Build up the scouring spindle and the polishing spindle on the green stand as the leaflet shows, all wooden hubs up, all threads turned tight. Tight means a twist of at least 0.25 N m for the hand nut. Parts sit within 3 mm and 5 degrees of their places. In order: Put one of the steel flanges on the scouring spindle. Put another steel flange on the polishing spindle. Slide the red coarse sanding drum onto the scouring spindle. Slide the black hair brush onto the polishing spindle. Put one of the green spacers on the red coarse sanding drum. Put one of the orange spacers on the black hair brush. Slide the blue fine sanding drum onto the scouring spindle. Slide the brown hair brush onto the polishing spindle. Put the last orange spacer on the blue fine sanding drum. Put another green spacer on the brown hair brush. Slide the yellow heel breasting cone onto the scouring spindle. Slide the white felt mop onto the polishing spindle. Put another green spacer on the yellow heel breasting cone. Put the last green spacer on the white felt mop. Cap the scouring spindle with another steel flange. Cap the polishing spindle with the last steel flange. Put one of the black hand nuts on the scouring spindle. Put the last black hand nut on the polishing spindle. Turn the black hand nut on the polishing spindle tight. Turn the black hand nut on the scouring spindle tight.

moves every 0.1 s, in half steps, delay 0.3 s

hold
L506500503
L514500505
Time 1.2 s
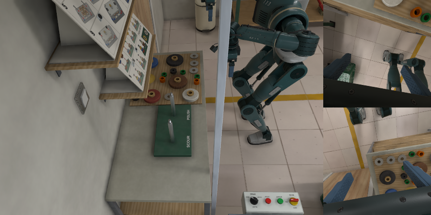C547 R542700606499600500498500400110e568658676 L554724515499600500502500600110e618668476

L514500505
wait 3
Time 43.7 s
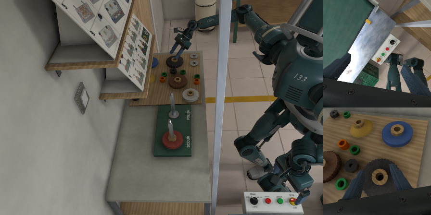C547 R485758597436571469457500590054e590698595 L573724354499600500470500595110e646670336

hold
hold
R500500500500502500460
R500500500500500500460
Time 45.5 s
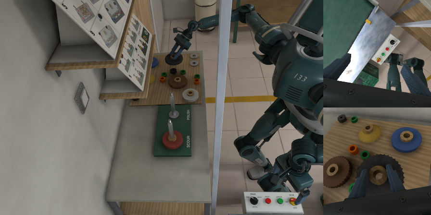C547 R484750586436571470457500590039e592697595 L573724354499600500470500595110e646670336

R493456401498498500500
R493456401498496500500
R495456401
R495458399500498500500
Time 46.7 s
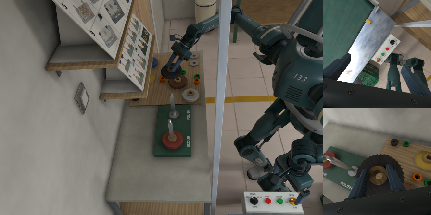C547 R480721522438571466453500588039e573693590 L573724354499600500470500595110e646670336

R493484397e427482445
R495494401
R497510421
R497516447
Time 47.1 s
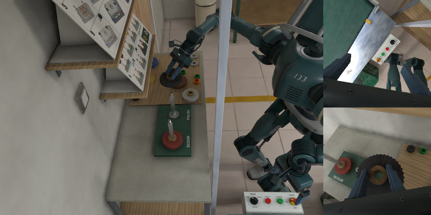C547 R479714499438571466452500588039e556690581 L573724354499600500470500595110e646670336

R498512474
hold
hold
hold
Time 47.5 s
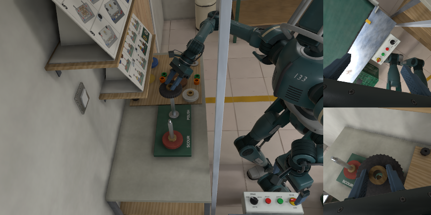C547 R479716484438571466452500588039e545688571 L573724354500600500470500595110e646670336

R500516500
R500532498
R500536500
R500532500
R502540500
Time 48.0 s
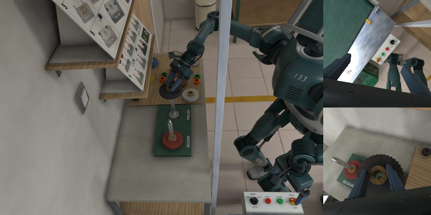C547 R479718483438571466452500588039e544689570 L573724354499600500470500595110e646670336

R502550500
R500566502e502516500
R500578502e502516500
R500582502e498526496
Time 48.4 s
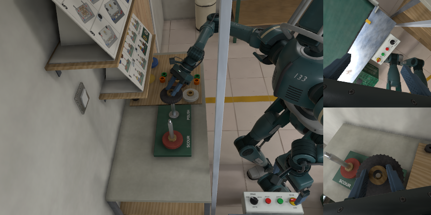C547 R479726483438571466452500587039e544692570 L573724354499600500470500595110e646670336

R502584502502500500500e497532494
R502580502e497530494
R502570502e497524494
R500550502
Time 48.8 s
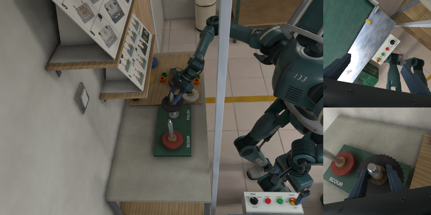C547 R479742483438571465451501587039e544696570 L573724354499600500470500595110e646670336

R500530502502500500515
R502514502
R502504502
hold
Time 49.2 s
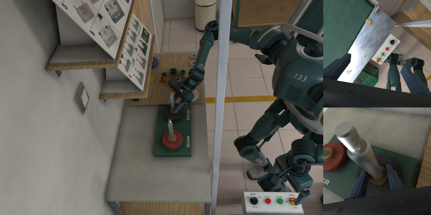C547 R479757483438571465451500587039e544702569 L573724354499600500470500595110e646670336

hold
hold
R515486507
R530472519
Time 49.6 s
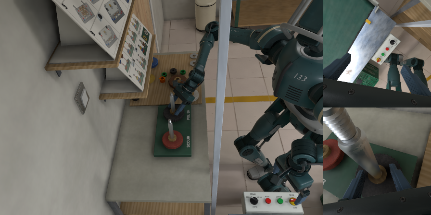C547 R479759483438571466451499587054e544702569 L573724354499600500470500595110e646670336

R535462537498502500500
R525464552498504498500
R494472566500506500500
R461482575500508500500
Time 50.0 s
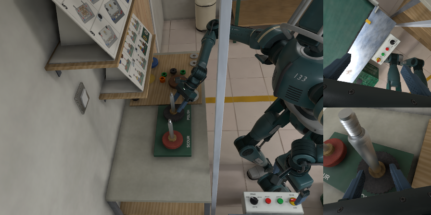C547 R483754486438571466451499587054e546701572 L573724354499600500470500595110e646670336

R437492577500510500500
R423498571500510500497
R418500567500510500500e489490493
R416500567500510500500e485494489
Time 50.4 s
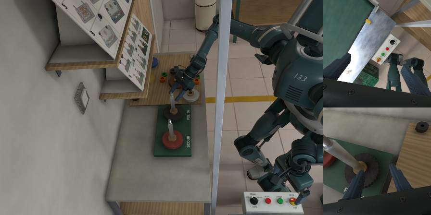C547 R479749501436571469456500590054e555698580 L573724354499600500470500595110e646670336

R414502565502512500500e479500484
R414506563502514500497e472500477
R412506560500516502500
R412504558500520502500
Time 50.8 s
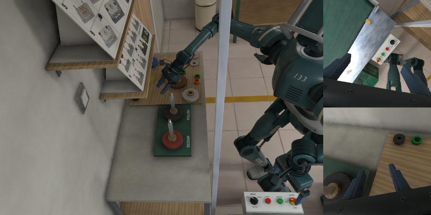C547 R461749516435571474463500593051e554697579 L573724354499600500470500595110e646670336

R417510551502526500500
R422514543502530500500
R422522541500528500500
R422530539500520502500
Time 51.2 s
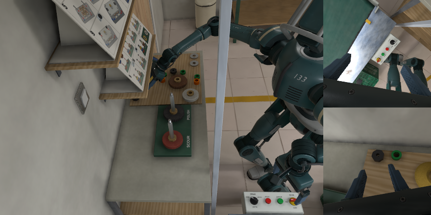C547 R442750529431571483476500597048e547698573 L573724354499600500470500595110e646670336

R443538529502512502500
R469538515
R485524507
hold
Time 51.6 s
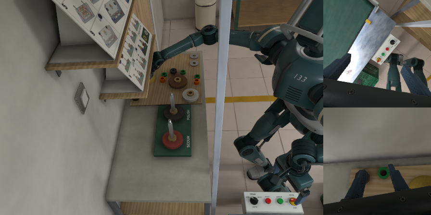C547 R425756537429571495493500600048e537701560 L573724354499600500470500595110e646670336

hold
hold
R502522500
R502542500
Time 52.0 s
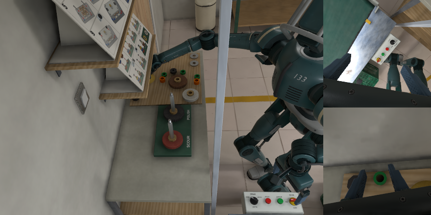C547 R422760539429571496494500600048e534705554 L573724354499600500470500595110e646670336

R502546500
R502534500
R500518498
hold
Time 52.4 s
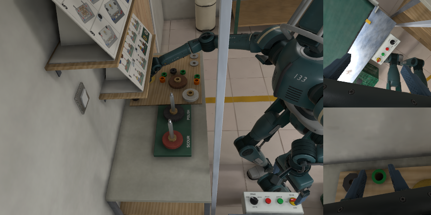C547 R423766539429571496494500600048e533707553 L573724354499600500470500595110e646670336

hold
R500498500500500500460
R500498500500500500460
R500500500500500500460
R500500502500500500462
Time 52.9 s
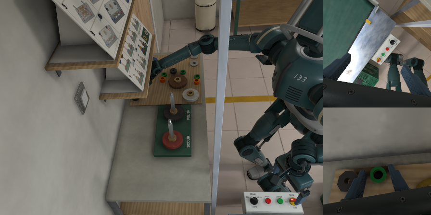C547 R423769539429571496494500600048e533710551 L573724354499600500470500595110e646670336

hold
hold
hold
hold
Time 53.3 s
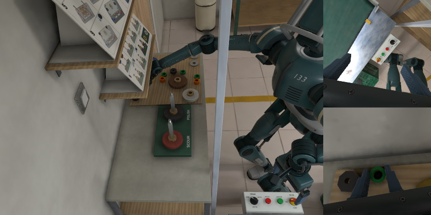C547 R423769539429571496494500600033e533709551 L573724354499600500470500595110e646670336

R509480493
R519460486
R541448474
R562446457498500498500
R573450448
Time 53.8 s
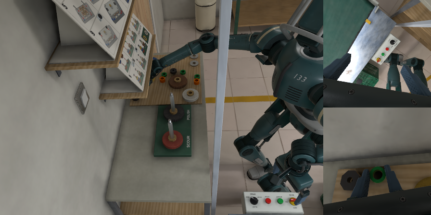C547 R424766538429570496494500600033e534708553 L573724354500600500470500595110e646670336

R577456443
R580462441500498500500
R580464439500496500500e524482528
R578464435500494498500e515480517
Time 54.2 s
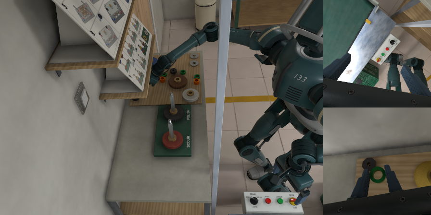C547 R437755529429571496494500600033e540700565 L573724354499600500470500595110e646670336

R575464430500492498500
R569462428500488498500
R557454423500484498500
R533448419500476498500
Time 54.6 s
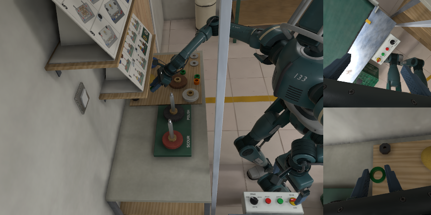C547 R457745513429570493490500600033e546696572 L573724354500600500470500595110e646670336

R508442414500468500500
R489446419498464500500e473478467
R481454422498464500500e471478463
R489460421500464500500
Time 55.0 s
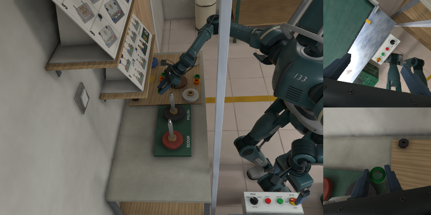C547 R465736499431571484476499597033e545694571 L573724354499600500470500595110e646670336

R502466416500464500500
R514468407498462500500
R525472402500462500500
R529472398500464500500
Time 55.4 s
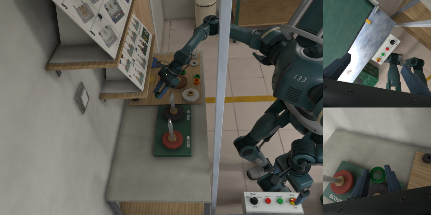C547 R463726481438571466451500587033e539690564 L573724354499600500470500595110e646671336

R531472398500466500500e474486450
R533482403498472500500e475488446
R532496409498480500500e479494448
R528514430500490500500
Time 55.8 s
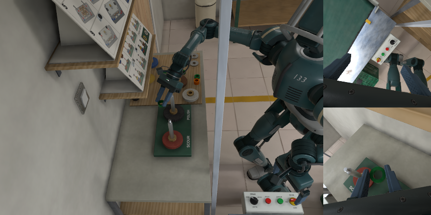C547 R468720459450571450429500570033e533688554 L573724354499600500470500595110e646670336

R520522454
R510516479
R503504494
hold
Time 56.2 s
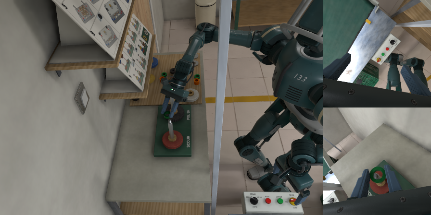C547 R475720442457571444421500561033e528686542 L573724354500600500470500595110e646670336

hold
R502516500
R502532500
R500538500
R500534500
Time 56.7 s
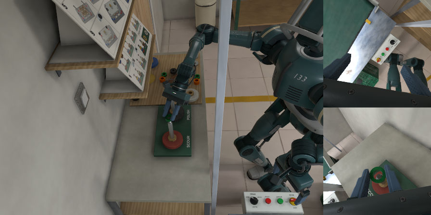C547 R476721440457571444421500561033e528687541 L573724354499600500470500595110e646670336

R500542500
R500556500
R500572500
R502580500
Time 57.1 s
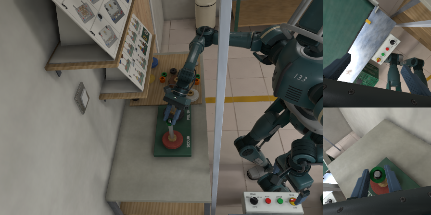C547 R476729440457571444421500561033e528690541 L573724354499600500470500595110e646670336

R502580500e500534496
R502574500e501528494
R500554502e500520496
R502534502500500500515
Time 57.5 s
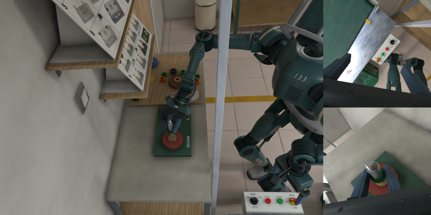C547 R476747440457571444421500561033e527699540 L573724354499600500470500595110e646670336

R502514500
R500504500
hold
hold
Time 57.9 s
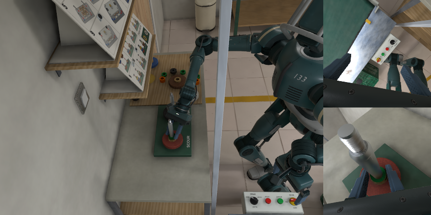C547 R476756440457571444421500561042e528702540 L573724354499600500470500595110e646670336

hold
R513488517
R529478537
R545476558
R556480575
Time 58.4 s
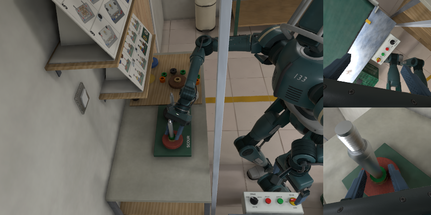C547 R476756440457571444421500561048e528703539 L573724354499600500470500595110e646670336

R561484584
R562490588
R560494590500502498500e563484586
R556496591500504498500
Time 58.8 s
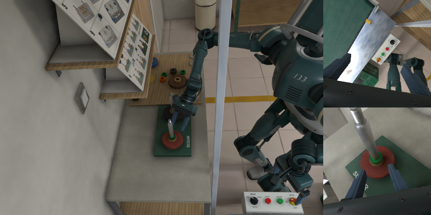C547 R485751452457571444421500561048e533701553 L573724354499600500470500595110e646670336

R550496597500506500500
R541498602500508500500
R529494605500510498500
R521492606500512498500
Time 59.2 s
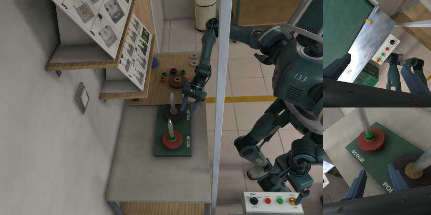C547 R498749472456571445422500562048e547698572 L573724354499600500470500595110e646670336

R518490608500512500500
R521490606500512500500
R525496607500512500500
R525502605500510500500e610490524
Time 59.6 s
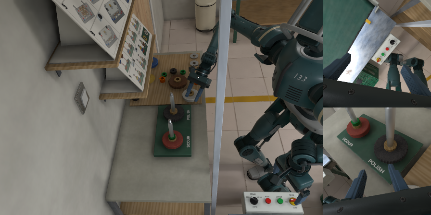C547 R504748495452571448427500568048e568696588 L573724354499600500470500595110e646670336

R525510605500508500500e603494511
R523520604500506500500e592490504
R521534600500504500500e572490498
R518542590500504500500e554496497
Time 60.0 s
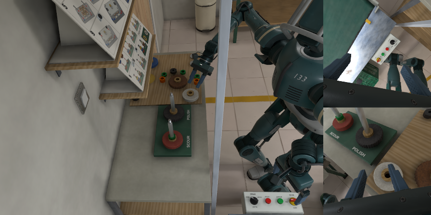C547 R509747518447570452433500574048e592693595 L573724354499600500470500595110e646670336

R514546564e526502496
R509542535e506506499
R503526516502500498500e498506500
hold
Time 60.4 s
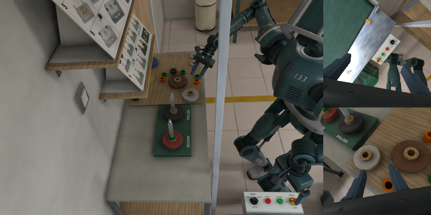C547 R514754540445570454436500577048e609692595 L573724354499600500470500595110e646670336

hold
hold
R500522496
R501544494
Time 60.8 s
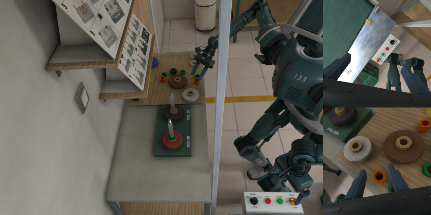C547 R515759545446571455436500577048e610693595 L573724354499600500470500595110e646670336

R500544498
R500534500
R500518500
hold
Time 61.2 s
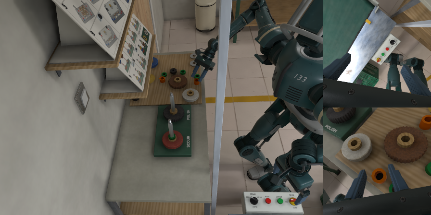C547 R515764544446571455436500577048e607693595 L573724354499600500470500595110e646670336

hold
R500500500500500500460
R500500500500500500460
R500500500500500500460
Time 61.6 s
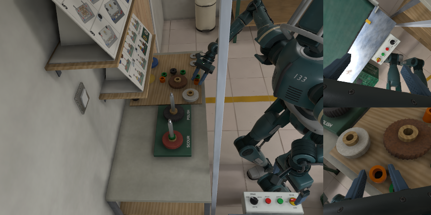C547 R515769544446571455436500577048e605693596 L573724354499600500470500595110e646670336

R500500500500500502464
hold
hold
hold
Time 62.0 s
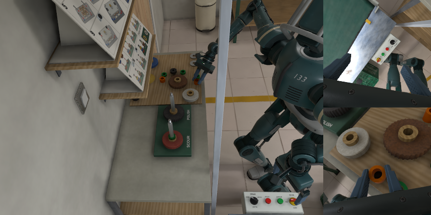C547 R515769544446571455436500577033e605693596 L573724354499600500470500595110e646670336

hold
R498478496
R493454489
R482434472e502496500
R472422455e488502501
R465420443500502500500
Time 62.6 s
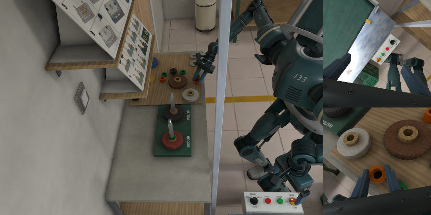C547 R515767544445570455436500577033e605693596 L573724355499600500470500595110e646670336

R462426434500504498500
R458430432500506500500
R456430432500508500500
R456432430500510500500
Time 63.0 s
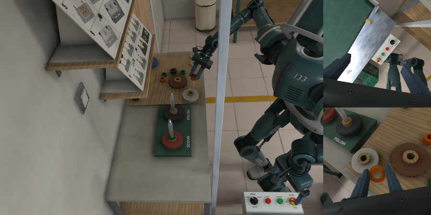C547 R509751535445571455437500577033e603692596 L573724354499600500470500595110e646670336

R456436428500512502500
R454440426498514502500
R452442425498512500500
R453446423500510500500
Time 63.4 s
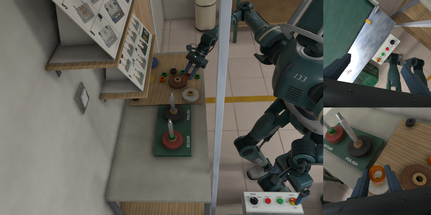C547 R500736520443571459441500581033e586694594 L573724354499600500470500595110e646670336

R453454419500508500500e401486443
R451468417e407482435
R451484419500504502500
R462502434
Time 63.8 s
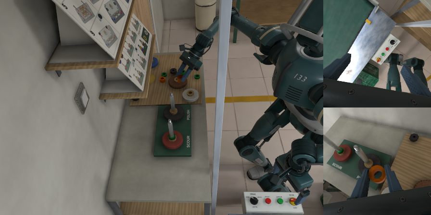C547 R490723503440571464449500586033e564694586 L573724354499600500470500595110e646670336

R474514455
R488514479
hold
hold
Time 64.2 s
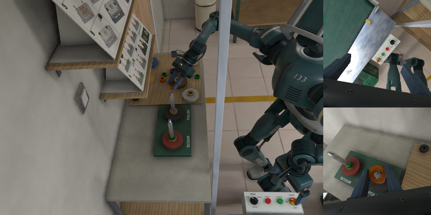C547 R481719486438571466452500587033e547691573 L573724354499600500470500595110e646670336

hold
R498518500
R496532498
R498536498
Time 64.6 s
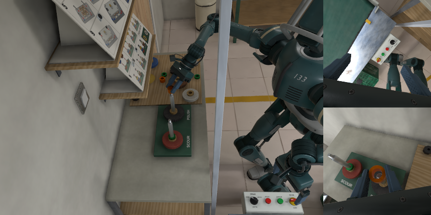C547 R479721483438570465451500587033e545691570 L573724354499600500470500595110e646670336

R500534500
R500544502
R500556500
R500570500
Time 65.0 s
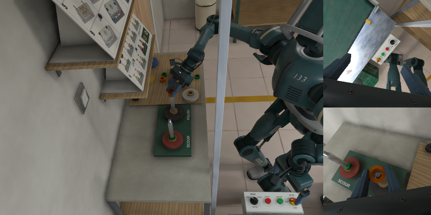C547 R479727483438570465451500587033e544693570 L573724354499600500470500595110e646670336

R502578500
R502582502e500522498
R502576502
R502556500
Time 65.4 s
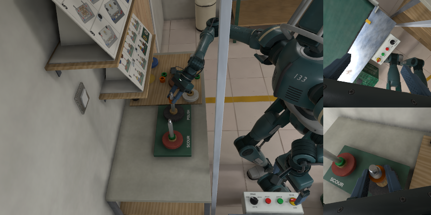C547 R479740483438570465451500587033e545698570 L573724354499600500470500595110e646670336

R502534500502500498515
R500514502
hold
R500502500
